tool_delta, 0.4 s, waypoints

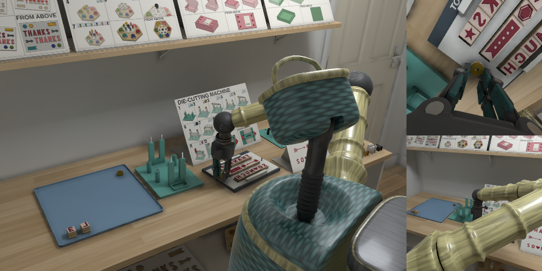R 98 865 1371, 0 100 0, 88 1 -47, 25. Camera 914, 1 45 89, 100 -3 0

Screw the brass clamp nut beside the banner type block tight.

R507485500499500597495
